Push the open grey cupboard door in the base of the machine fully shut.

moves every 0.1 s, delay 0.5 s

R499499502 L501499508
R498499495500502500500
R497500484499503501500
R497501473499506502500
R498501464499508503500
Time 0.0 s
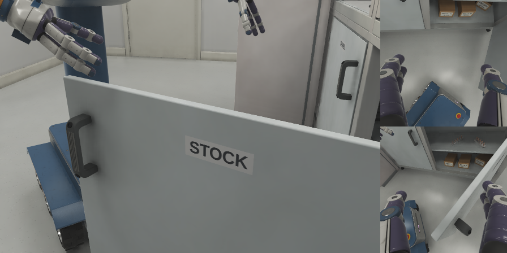C524 R454532412582554521517514402126t500425646i512574647m488574647e377435445 L545537510535590473463486408126t500575645i512426647m488426647e538451602

R498502458499510503500
R498505453498511503500
R500508451498512502500
R503510452498512502500
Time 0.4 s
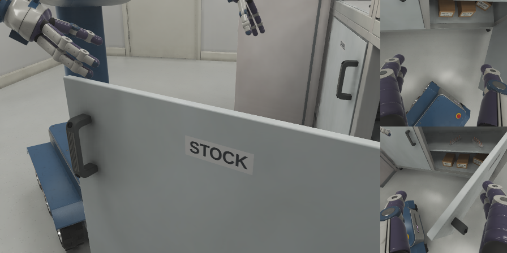C524 R453532406582555518513513402126t500425646i512574647m488574647e377437444 L545537510535590473463487408126t500575645i512426647m488426647e537449600

R507514454498513502500
R511519458497514501500
R516525465497514501500
R520530472496513501500
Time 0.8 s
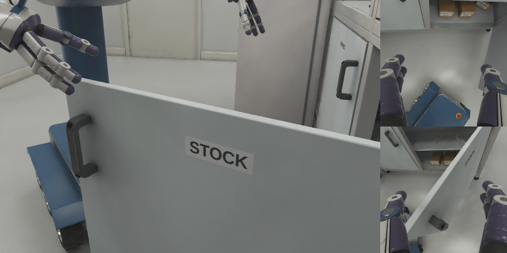C524 R453535387581558506498512401126t500425646i512574647m488574647e380444441 L545537510535590473463487408126t500575645i512426647m488426647e537449600

R522531481496512501500
R521528491497509501500
R516522498497507501500
R511515502498505500500
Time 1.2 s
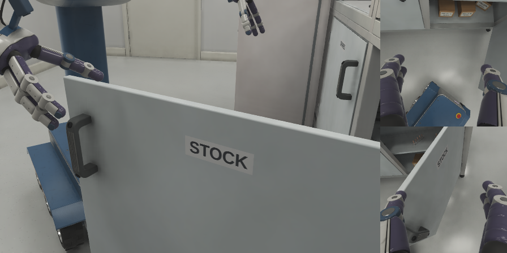C524 R458542369579560491481510402126t500425646i512574647m488574647e388456437 L545537510535590473463487408126t500575645i512426647m488426647e537449600

R506508503498503500500
L501498509
hold
hold
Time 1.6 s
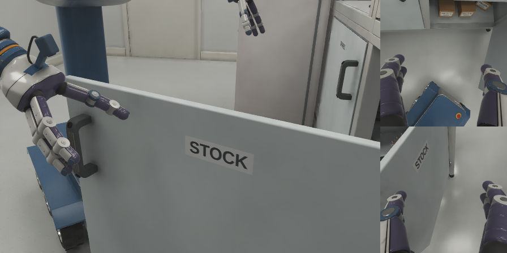C524 R467554362576561479469506405126t500425646i512574647m488574647e397468437 L545537510535590473463487408126t500575645i512426647m488426647e537449600

hold
hold
hold
hold
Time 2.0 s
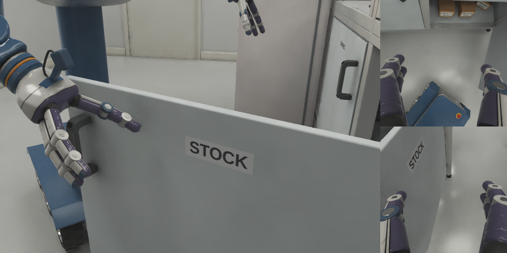C524 R469557362576561476467504406126t500425646i512574647m488574647e399470438 L545537510535590473463487408126t500575645i512426647m488426647e537449600

R497497505
hold
hold
hold
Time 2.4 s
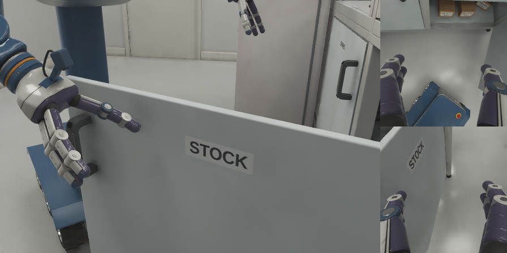C524 R469557361576561476467504406126t500425646i512574647m488574647e399470438 L545537510535590473463487408126t500575645i512426647m488426647e537449600

R502499510
R507499517
R512498522500499500500
R515498523500498500500
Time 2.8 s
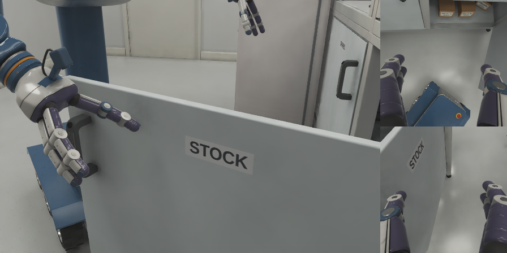C524 R469557362576561476467504406126t500425646i512574647m488574647e399470438 L545537510535590473463487408126t500575645i512426647m488426647e537449600

R519499527501496500500
R524499531501495499500
R530499535501494499500t500497499
R534499537501494500500t500497499
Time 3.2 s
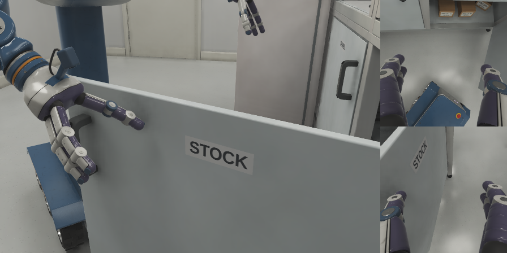C524 R472557366576561476467504406126t500425646i512574647m488574647e401467439 L545537510535590473463487408126t500575645i512426647m488426647e537449600

R538499539501493500500
R541499539501493499500
R543499539501494499500
R543499537501495499500
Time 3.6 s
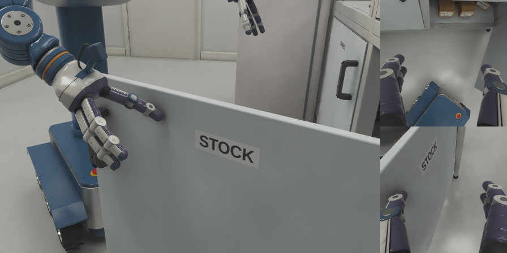C524 R480557375577561480472505404126t500426646i512574647m488574647e405464441 L545537510535590473463487408126t500575645i512426647m488426647e537449600

R544499536501495498500
R544499535501495498500t500501500
R542498532501496498500t500501500
R538498529501497498500
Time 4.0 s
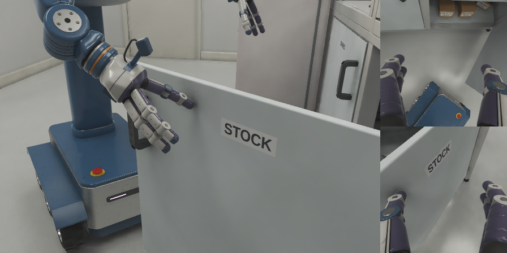C524 R496557389578561488481507402126t500425646i512574647m488574647e415464447 L545537510535590473463487408126t500575645i512426647m488426647e537449600

R532498524t500499500
R525498520500499498500t500499500
R518497516500499498500
R511497513
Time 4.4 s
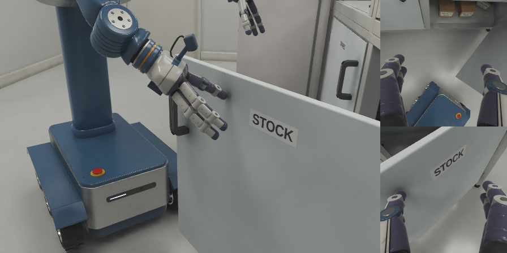C524 R517558404580560495488508401126t500425646i512574647m488574647e427469456 L545537510535590473463487408126t500575645i512426647m488426647e537449600

R503497511
hold
hold
R495497506
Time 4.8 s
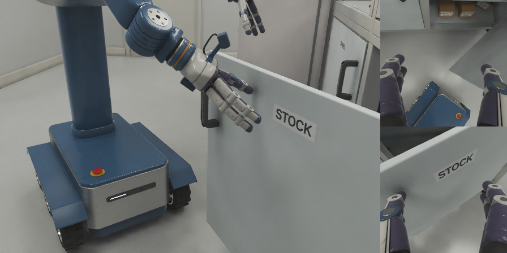C524 R530558410581559497490509401126t500425646i512574647m488574647e432476460 L545537510535590473463487408126t500575645i512426647m488426647e537449600

hold
hold
R493497506
R485496501500500500500 L501498503500503498500
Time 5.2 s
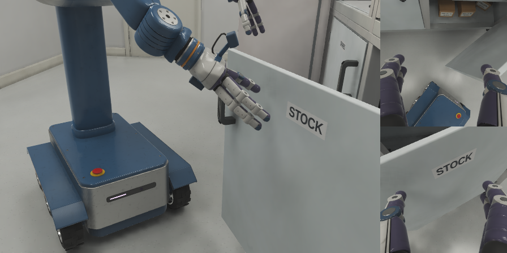C524 R532558411581559497490509401126t500425646i512574647m488574647e433477461 L545537510535590473463487408126t500575645i512426647m488426647e537449600

R475494495500500501500 L500498497499507497500
R463493489500501501500 L497497490499511495500
R455493487499501501500 L495496485498514494500
R450491484499501501500 L493495481498517492500
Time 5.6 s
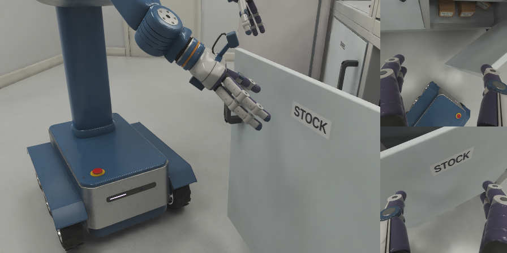C524 R532558411581558497490509401126t500425646i512574647m488574647e433477461 L545537510535590473463487408126t500575645i512426647m488426647e537449600

R448491484499501502500 L490495479498518492500
R453492486499502502500 L488494477498518492500
R461493490 L486494476497518492500
R472495494499501500500 L484493476497518492500
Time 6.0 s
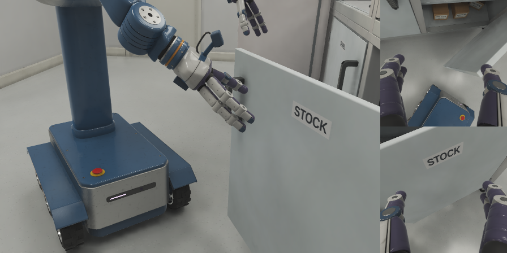C524 R519556405580560495488508401126t500425646i512574647m488574647e428468457 L544536504537587467450489414126t500575645i512426647m488426647e533434589

R480496497 L482494476498518493500
R489497500 L480494475498518493500
L479494474497519492500
L477494473496519492500
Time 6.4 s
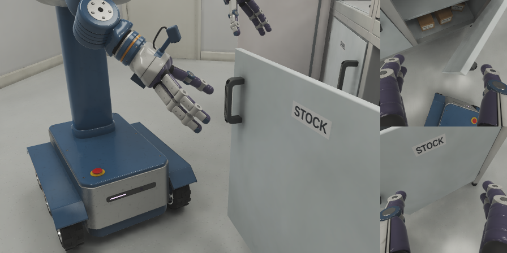C524 R501553398579561493486507401126t500425646i512574647m488574647e420459452 L539534493537582456430494429126t500575645i512426647m488426647e523420569

L475495472496519492500
L473497470496518492500
R498499503500500500500 L470500468496518493500
L468506464495518494500
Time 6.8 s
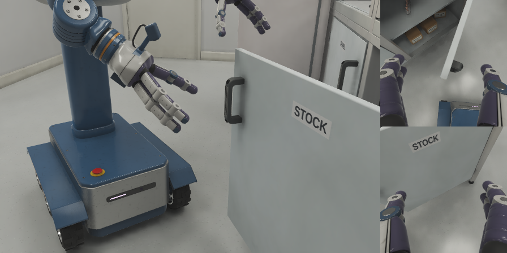C524 R496553396579561492485506401126t500425646i512574647m488574647e417457450 L532532482534577446414502449126t500575645i512426647m488426647e508412549

L468515463494517496500
L473528464494514499500
L481538468494509502500
L492541476495504505500
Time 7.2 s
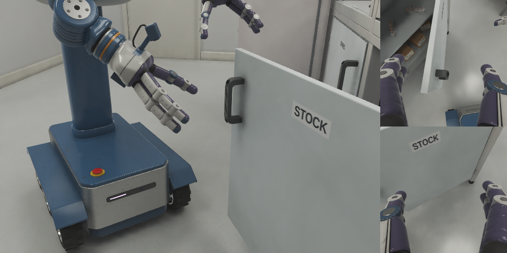C524 R496553396579561492485506401126t500425646i512574647m488574647e417457450 L521531470527571435405510471126t500575645i512426647m488426647e487412530

L500538485496500506500
L505530492497498505500
R499498504 L506523496498497504500
L510513500
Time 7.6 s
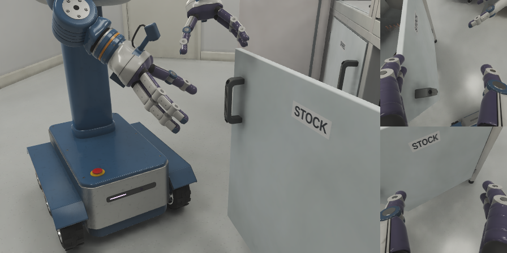C524 R496553396579561492485506401126t500425646i512574647m488574647e417457450 L511542455517566427401512488126t500575645i512426647m488426647e478425512

L514505504500499501500
L519499506500498501500
L522498506500496501500
L527499505499493500500
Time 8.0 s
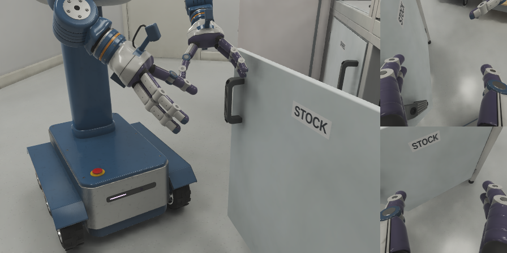C524 R496553396579561492485506401126t500425646i512574647m488574647e417457450 L512555450513565425401505486126t500575645i512426647m488426647e489438506

L532499505499492500500
L539499505499491500500m500497499
L544498505500491500500
L548499504500490500500
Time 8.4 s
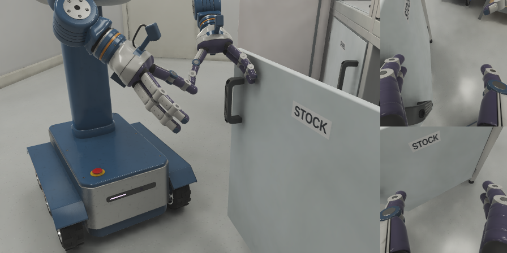C524 R496553396579561492485506401126t500425646i512574647m488574647e417457450 L520557452515565425401503483126t500575645i512426647m488429648e500439510

L551499502499489500500
L551499501499489500500i500498499
L552498499499489500500
L552498498499489499500
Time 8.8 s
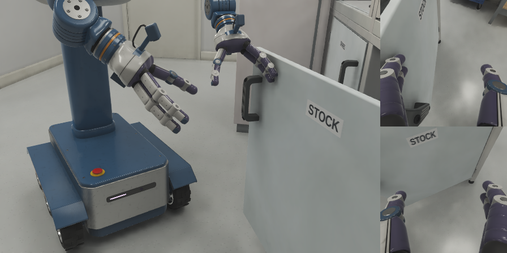C524 R496553396579561492485506401126t500425646i512574647m488574647e417457450 L535557453523564427404502472126t500575646i512427647m488426647e512440518

L549499497499490499500
L545498496499491499500
L542498495499492499500
L535498495499493499500
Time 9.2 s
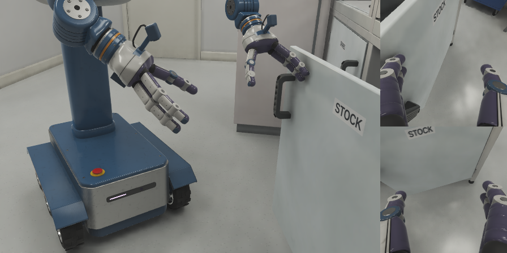C524 R496553396579561492485506401126t500425646i512574647m488574647e417457450 L554557454532563429408501460126t500575646i512428647m488426647e520443524

L531499496500494499500
L525498496500495499500
L520498497500495499500
L515497498499496499500
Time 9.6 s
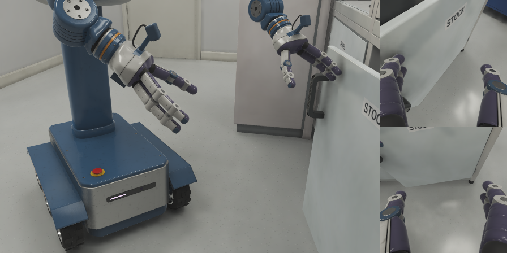C524 R496553396579561492485506401126t500425646i512574647m488574647e417457450 L577557451542562434415501447126t500575646i512426646m488426647e527449527

L512498499
L509498499499498499500
L506499500
L502499501500499500500
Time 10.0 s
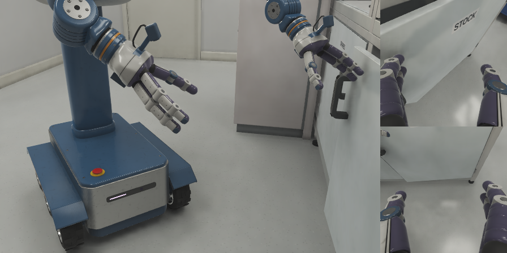C524 R496553396579561492485506401126t500425646i512574647m488574647e417457450 L588557449547561437419502441126t500575646i512426646m488426647e528454526

hold
hold
hold
hold
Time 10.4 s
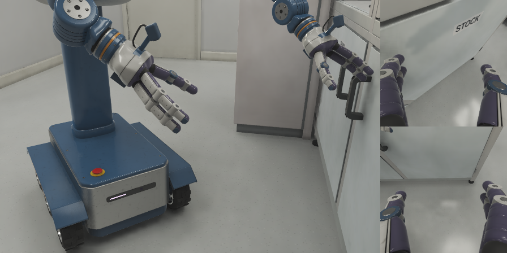C524 R496553396579561492485506401126t500425646i512574647m488574647e417457450 L593557448550560438421502439126t500575646i512426646m488426647e529456525

hold
L498497502
hold
L498497502
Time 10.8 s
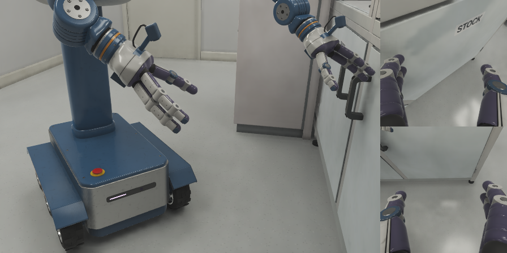C524 R496553396579561492485506401126t500425646i512574647m488574647e417457450 L593557448550561438421502438126t500575646i512426646m488426647e529457525

hold
hold
L488498504
L477497506
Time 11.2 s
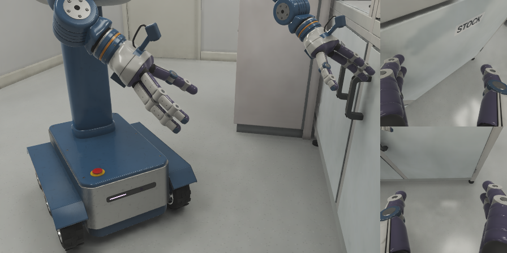C524 R496553396579561492485506401126t500425646i512574647m488574647e417457450 L593556448550561438421502438126t500575646i512426646m488426647e529456526

L466495508500500501500
L459494510
L454494513501500502500
L451494514
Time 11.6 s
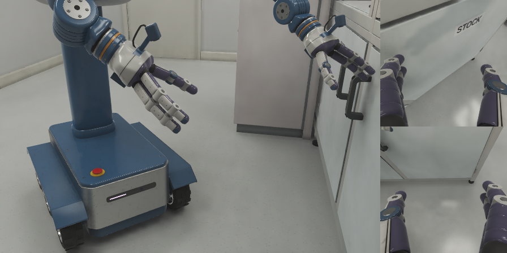C524 R496553396579561492485506401126t500425646i512574647m488574647e417457450 L592556448550561438421502438126t500575646i512426646m488426647e528455526

L456494512501500501500
L465495510501500501500
L474497507
L482497505501500500500
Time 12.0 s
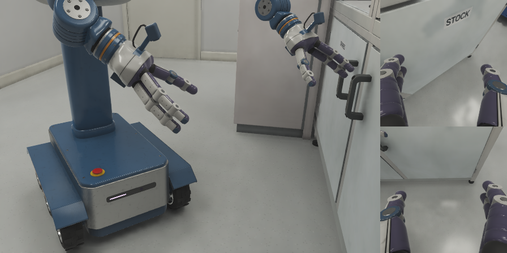C524 R496553396579561492485506401126t500425646i512574647m488574647e417457450 L579555451549561438421501438126t500575646i512426646m488426647e526450525

L490498504
hold
hold
hold
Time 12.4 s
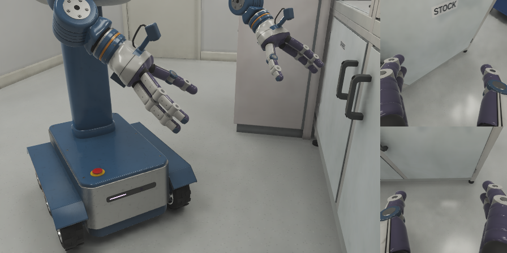C524 R496553396579561492485506401126t500425646i512574647m488574647e417457450 L562553455549563439421501438126t500575646i512426646m488426647e519441523

L500499501
hold
hold
hold
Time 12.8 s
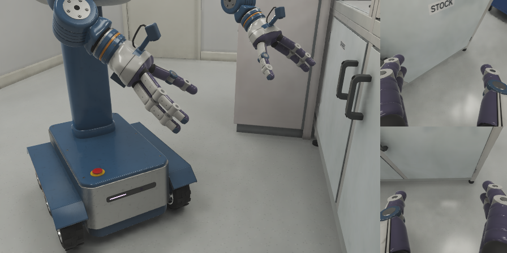C524 R496553396579561492485506401126t500425646i512574647m488574647e417457450 L559553456549563440421501438126t500575646i512426646m488426647e516439521

hold
hold
hold
hold
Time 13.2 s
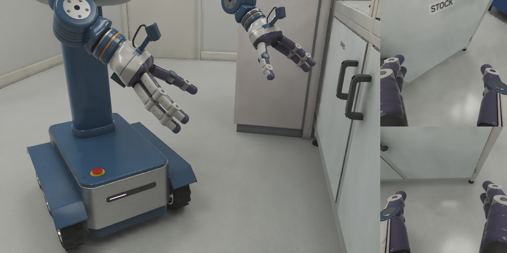C524 R496553396579561492485506401126t500425646i512574647m488574647e417457450 L559553456549563440421501438126t500575646i512426646m488426647e516439521

hold
hold
hold
hold
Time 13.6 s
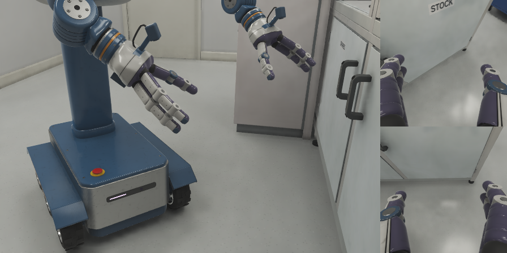C524 R496553396579561492485506401126t500425646i512574647m488574647e417457450 L559553456549563440421501438126t500575646i512426646m488426647e516439521

hold
hold
hold
hold
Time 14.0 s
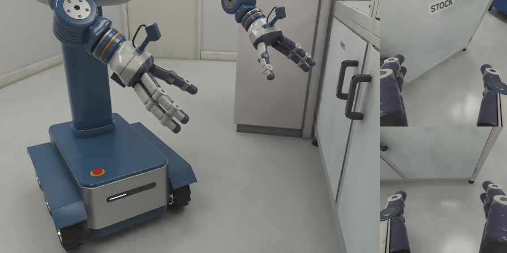C524 R496553396579561492485506401126t500425646i512574647m488574647e417457450 L559553456549563440421501438126t500575646i512426646m488426647e516439521

hold
hold
hold
hold
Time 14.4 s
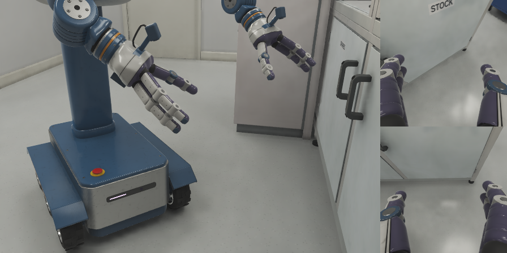C524 R496553396579561492485506401126t500425646i512574647m488574647e417457450 L559553456549563440421501438126t500575646i512426646m488426647e516439521

done
